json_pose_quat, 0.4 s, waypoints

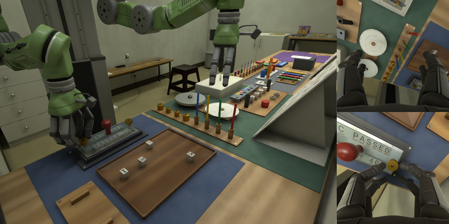R 353 -85 863, 0 0 -100, 65 -76 0, 28, tips 18 -22 147, 18 22 146, -18 21 147, -18 -21 146. L 465 364 996, 0 0 -100, 57 -82 0, 126, tips 18 74 147, 18 -74 147, -18 -74 147, -18 74 147. Base. Camera 883 -100 1172, -76 46 -45, 53 85 -3
{"right": {"position": [0.353, -0.085, 0.863], "rotation": [0.002, 0.937, 0.348, -0.002], "gripper": 0.028, "thumb": [0.018, -0.022, 0.147], "index": [0.018, 0.022, 0.146], "middle": [-0.018, 0.021, 0.147], "ring": [-0.018, -0.021, 0.146]}, "left": {"position": [0.465, 0.364, 0.996], "rotation": [0.001, -0.954, -0.301, 0.000], "gripper": 0.126, "thumb": [0.018, 0.074, 0.147], "index": [0.018, -0.074, 0.147], "middle": [-0.018, -0.074, 0.147], "ring": [-0.018, 0.074, 0.147]}, "base": [0.000, 0.000, 0.000]}

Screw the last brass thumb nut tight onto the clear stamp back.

{"right": {"position": [0.354, -0.086, 0.863], "rotation": [0.002, 0.931, 0.364, -0.001], "gripper": 0.024, "thumb": [0.018, -0.018, 0.146], "index": [0.018, 0.020, 0.146], "middle": [-0.018, 0.018, 0.147], "ring": [-0.018, -0.019, 0.146]}, "left": {"position": [0.466, 0.364, 0.996]}}
